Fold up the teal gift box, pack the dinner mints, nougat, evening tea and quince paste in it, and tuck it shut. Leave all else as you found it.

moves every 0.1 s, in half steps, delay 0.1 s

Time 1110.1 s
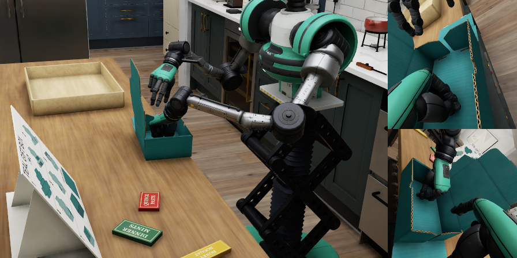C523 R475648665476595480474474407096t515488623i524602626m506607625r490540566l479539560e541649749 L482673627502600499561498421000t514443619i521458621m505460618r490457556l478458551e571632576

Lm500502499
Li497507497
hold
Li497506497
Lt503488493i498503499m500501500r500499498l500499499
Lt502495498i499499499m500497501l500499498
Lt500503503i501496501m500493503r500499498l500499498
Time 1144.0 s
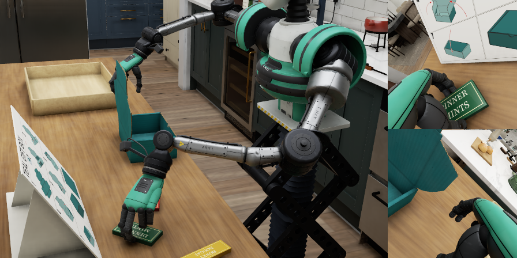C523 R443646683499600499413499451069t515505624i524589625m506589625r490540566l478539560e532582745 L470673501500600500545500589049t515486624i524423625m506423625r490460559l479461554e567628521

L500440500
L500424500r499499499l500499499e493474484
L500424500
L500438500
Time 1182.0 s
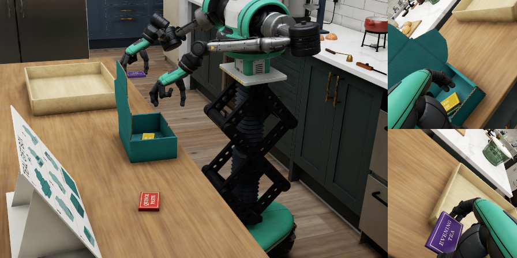C523 R448641725500600500405500469067t515506625i523589626m506588625r490543556l478542551e479626809 L484644644500600500600500497074t515498624i523409626m507409626r490460566l478461560e591582617

B499559499
B498559499
B498559499
B499558500
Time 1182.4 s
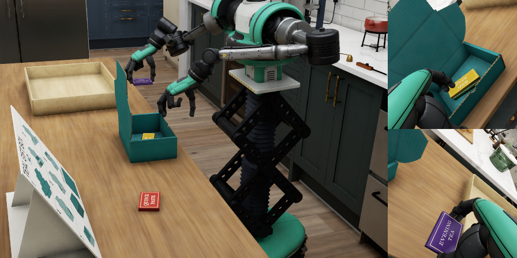C523 R455641705500600500405500469067t515506625i523589626m506588625r490543556l478542551e485626791 L492644623500600500600500496074t515498624i523409626m507409626r490460566l478461560e597582599

B499556500
B499554499
B499553499
B499550499
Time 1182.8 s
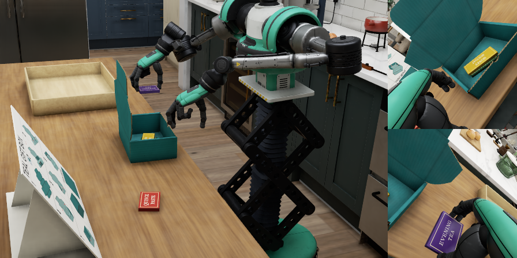C523 R464641679500600500405500470067t515506625i523589626m506588625r490543556l478542551e495626763 L500644597500600500600500496074t515498624i523409626m507409626r490460566l478461560e607582570

B498547499
B498544500
B499540500
B500535500
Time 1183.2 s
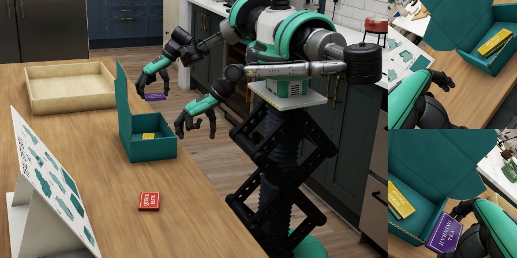C523 R471641660500600500405500470067t515506625i523589626m506588625r490543556l478542551e502626745 L507644578500600500600500496074t515498624i523409626m507409626r490460566l478461560e613582552

B499531499
B499527499
B500523500
B500518500
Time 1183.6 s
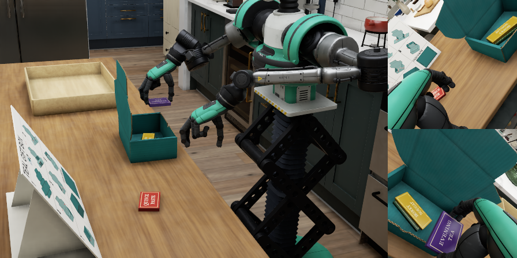C523 R475641648500600500405500470067t515506625i523589626m506588625r490543556l478542551e506626734 L511644566500600500600500496074t515498624i523409626m507409626r490460566l478461560e617582541

B499513500
B500507500
hold
R499500504500500500500
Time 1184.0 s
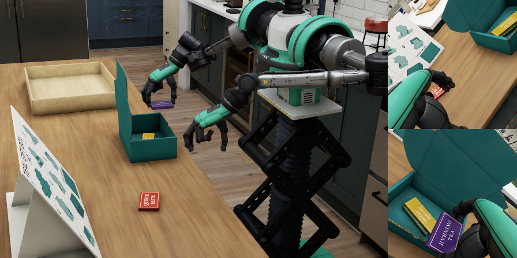C523 R477641643500600500405500470067t515506625i523589626m506588625r490543556l478542551e507626730 L513644561500600501600500496074t515498624i523409626m507409626r490460566l478461560e618582537

hold
hold
hold
R494504486 L489502491t500499500i500501500
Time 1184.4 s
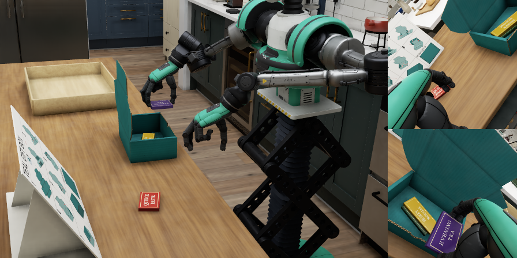C523 R476641644500600500405500470067t515506625i523589626m506588625r490543556l478542551e507626730 L512644562500600500600500496074t515498624i523409626m507409626r490460566l478461560e618582537

R485510473 L472506483500498500500
R472518454 L451512470
R465526442500502500500 L435516460500496500500
R465538442 L428518455
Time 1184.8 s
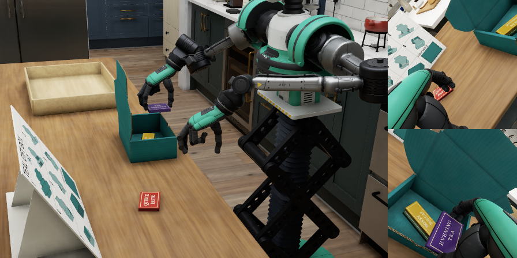C523 R473644638500600500405500470067t515506625i523589626m506588625r490543556l478542551e506626725 L507645558500600500600500497073t515497624i523409626m507409626r490460566l478461560e613589536

R468552453 L427518454499496501500
R475564471 L425518455499496501500
R485572487 L425516455499494501500
R493564496 L428516455
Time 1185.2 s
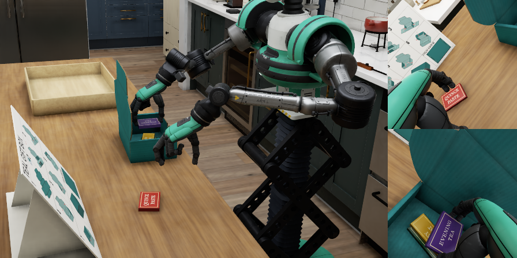C523 R466654628501600501404501471067t515506625i523589626m506588625r490543556l478542551e506628716 L491649548500600501600500500073t515497624i523409626m507409626r490460566l478461560e599604537

R497550500 L433516457497496500500
R500532500e503504506 L447512466
R500516500t502527497i499486500m500486498 L463508477499498501500
Rt500509500i500495500m500495500 L483504489m500501500
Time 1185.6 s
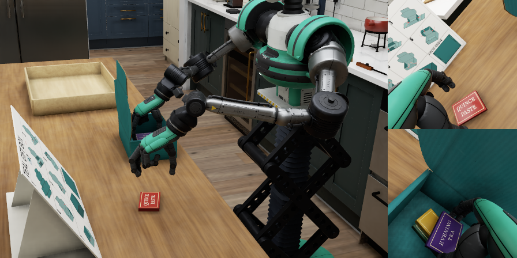C523 R465666627500600500404500471067t515506625i523589626m506589625r490543556l478542551e508631717 L476653539501600501600499502073t515497624i523409626m507409626r490460566l478461560e583612542

R501502501t500499500i500501500m500501500
Ri500501500m500501500
Rt500499500i500502500m500502500 L500500500
Rt500499500i500502500m500502500
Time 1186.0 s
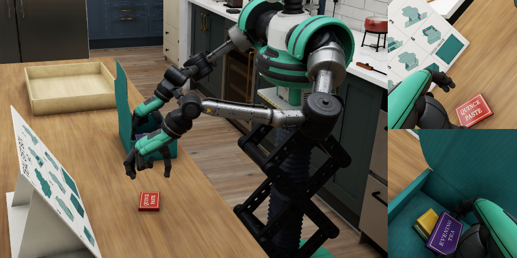C523 R465666627500600500404500471073t515503624i523591625m506591625r490543556l478542551e508631717 L475653538500600501600500503073t515497624i523409626m507409626r490460566l478461560e583612542

Rt500495500i500505500m500504500r500499501l500499501
Rr500500503
Rt500498500i500501500m500502500r500499504l500499504
hold
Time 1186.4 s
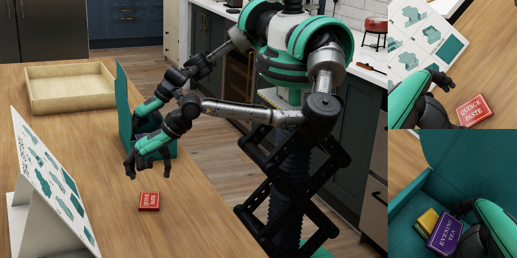C523 R465666627500600500404500471082t515498624i523596626m506595625r490542558l478541552e508631717 L475653538500600500600500503073t515497624i523409626m507409626r490460566l478461560e583612542

Rr500497504l501499506
Rr500498504
Rr500498503l501499504
Rr500500502
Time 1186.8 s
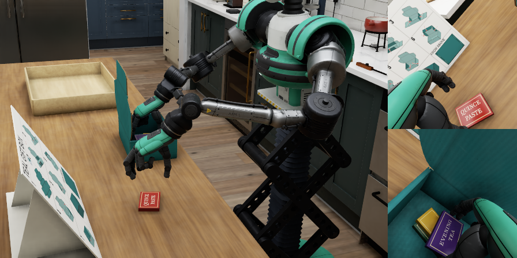C523 R465666627500600500404500471081t515499624i523595626m506595625r490540563l479539558e508631717 L475653538500600500600500503073t515497624i523409626m507409626r490460566l478461560e583612542

Rr500500502
R500498500 L500500500
R500490500r500501501 L500510500
R503476500 L500524500
R506456503 L500544500
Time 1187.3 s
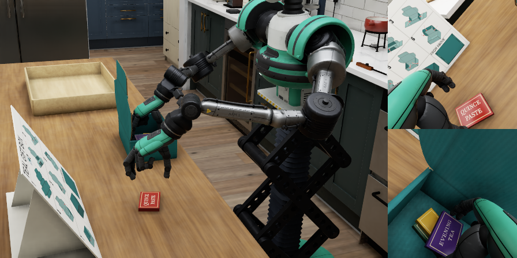C523 R465665627500600500404500471081t515499624i523595626m506595625r490540566l479539560e508631717 L475655538500600500600500503073t515497624i523409626m507409626r490460566l478461560e583613542

R508438509 L499558501
R517434528 L500562503e503512506
R524440550t500497500i500503500m500503500 L501554501
R529452570t500492499i500507500m500509500 L503542500
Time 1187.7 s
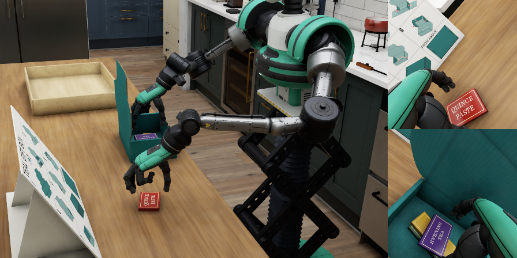C523 R468652631500600500404500471081t515499624i523595626m506595625r490540566l479539560e506628722 L474667538500600501600500503073t515497624i523410626m507409626r490460566l478461560e583616544

R527466582501498499500t500490499i500510499m500511500 L501532501
R512478592501494499500 L500520500
R493486596501492499500i500503499e522478596 L499510501
R483494597501490499500e529470601 L500508500m500499500
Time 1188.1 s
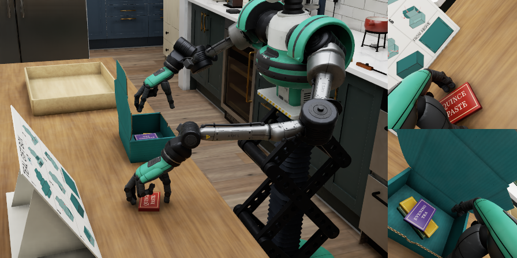C523 R472645649500600500405499468096t515489623i524605624m506606625r490540566l479539560e510625740 L474673538500600500600500503072t515497624i523410626m507410625r490460566l478461560e582618545

R478496597501490499500e536464599
R476496599501490499500
R475496597500490500500
R476496596500490500500 Lm499497501
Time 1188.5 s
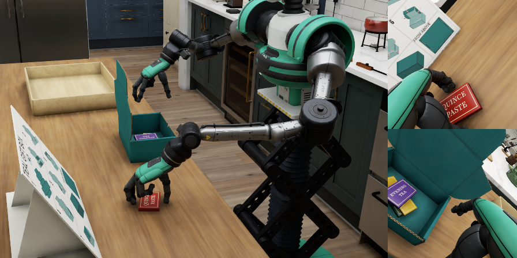C523 R467644671500600500408500461096t515488623i523603625m506606625r490540566l479539560e519616761 L474673538499600500600501503072t515497624i523410626m507411625r490460566l478461560e582618545

R476494590500490500500
R482494571500492500500
R487498547
R493500524501498499500 L501506499m500497501
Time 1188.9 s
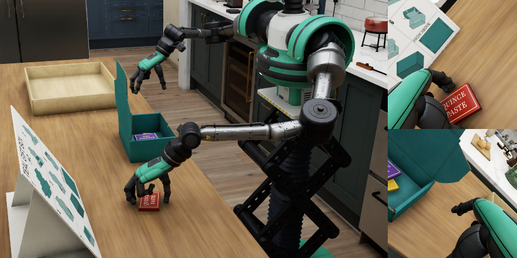C523 R463643687499600500410499455096t515488623i523603625m506606625r490540566l479539560e526607772 L474673538499600500600501503072t515497624i523410626m506410625r490460566l478461560e582618545

Lm500496501
hold
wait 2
Lm500496500
R497502497
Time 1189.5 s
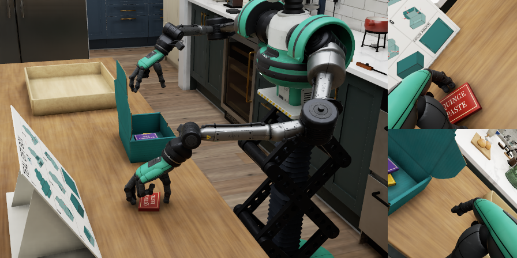C523 R462644690500600500411500455096t515488623i523603625m506606625r490540566l479539560e528604774 L474673538499600500600501503072t515497624i523410626m506410625r490460566l478461560e583618545

Lm501495500
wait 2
Lm500497501
L500500500
L500496500t500497500i500502500m500501501
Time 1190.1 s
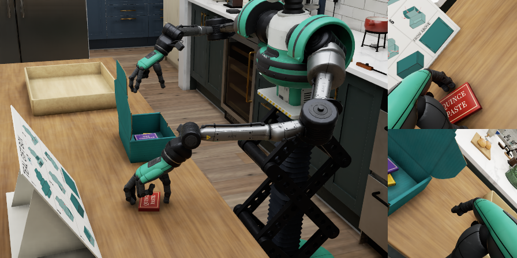C523 R462644689500600500411500455096t515488623i523603625m506606625r490540566l479539560e528605773 L474673538500600500600500503073t515497624i523410626m506408625r490460566l478461560e583618545

Lt500495500i500504500m500505500
Lt500495500i500504500m500505500
Lt500495500i500504500m500505500
Lt500495500i500505500m500505500
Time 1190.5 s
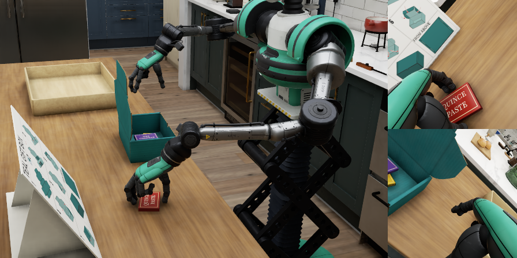C523 R462644689500600501411500455096t515488623i523603625m506606625r490540566l479539560e528605773 L474673538500600500600500503063t515492624i523414625m506412626r490460566l478461560e582617545

Lt500496500m500505500
Lt500496500i500505500m500505500
Lt500496500i500505500m500505500
Lt500496500i500505500m500505500
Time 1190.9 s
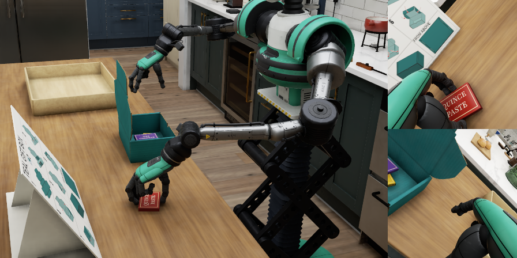C523 R462644689500600501411500455096t515488623i523603625m506606625r490540566l479539560e528605773 L474673538500600500600500503053t515487624i523419626m506419626r490460566l478461560e582617545

Lt500501500i500499500m500505500
Lt500488499i500505500m500505499r500500499l501500499
Lt501474495i499511498m500510497r500500497l501500497
Lt503464491i499517497m499515495
Lm499516495r500500497l501500497
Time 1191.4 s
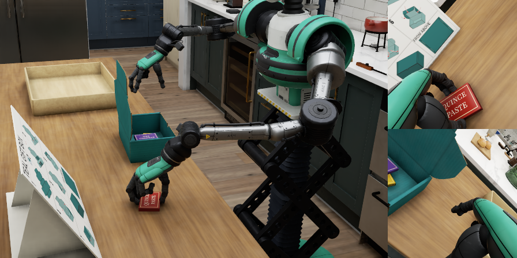C523 R462644689500600501411500455096t515488623i523603625m506606625r490540566l479539560e528605773 L474673538500600500600500503049t515485624i524421625m506421625r491460563l479461558e582617545

Lt503465491i499519497m499518495r500500497l501500497
hold
Lr499500497l500500498
hold
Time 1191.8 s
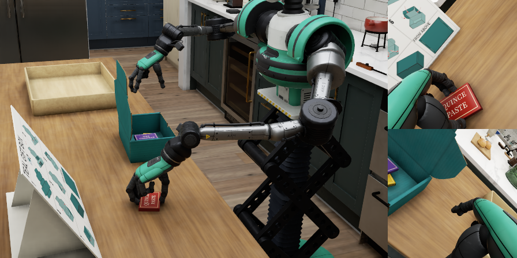C523 R462644689500600501411500455096t515488623i523603625m506606625r490540566l479539560e528605773 L474673538500600500600500503049t515485624i524421626m506421625r490460560l479461555e582617545

L500494500r500499497l500500498
L500482500
L500462500
L501438501t503464490r499499499l500499499
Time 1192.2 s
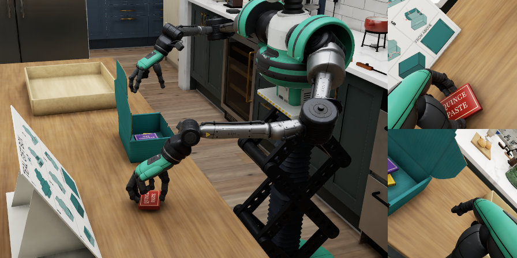C523 R462644689500600501411500455096t515488623i523603625m506606625r490540566l479539560e528605773 L474669538500600500600500503049t515485624i524422626m506421625r491459557l479461553e583616544

L500422500
L500424500
L500440500500500500500i498518496r500499499l500499499
L500468500
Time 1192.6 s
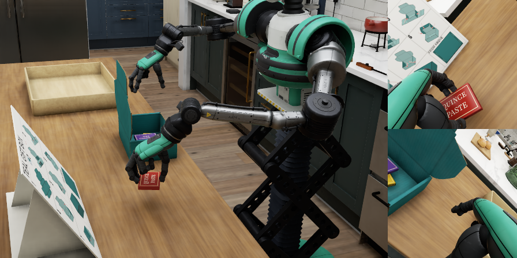C523 R462644689500600501411500455096t515488623i523603625m506606625r490540566l479539560e528605773 L474654538500600500600500503049t515485624i524421626m506421625r490458557l478459552e583612542

hold
hold
hold
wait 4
L503496517500498500500
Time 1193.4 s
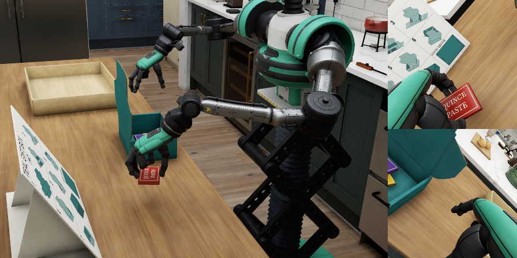C523 R462644689500600501411500455096t515488623i523603625m506606625r490540566l479539560e528605773 L474653538500600500600500503049t515485624i523421625m506421625r490458556l478459551e583612542

L504492538500496500500
L505490565500494500500
L506488586500492500500
L506486598500492500500
